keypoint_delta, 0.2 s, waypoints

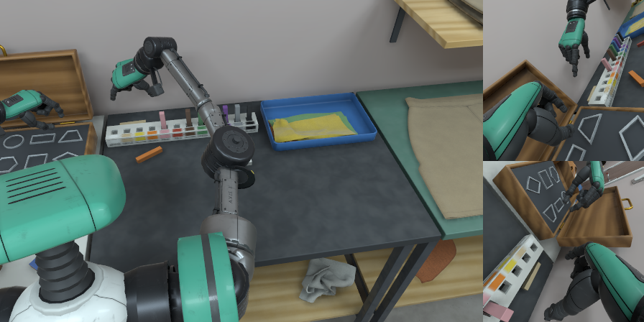R -307 658 901, -7 90 43, -99 0 -16, 66, tips 15 -8 124, 15 102 125, 6 43 75, -10 40 66, -21 39 59. L -498 666 801, 29 88 37, -55 47 -69, 12, tips 15 -28 125, 16 -67 126, 6 -43 74, -10 -40 66, -22 -39 59. Base. Camera 1593, 1 72 70, 100 -1 0

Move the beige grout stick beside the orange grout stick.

R496510505494501499502499501t500500500i500500500m500500500r500500500l500500500 L501500499496502499501497505t500500500i500500500m500500499r500500500l500500500 B500500500
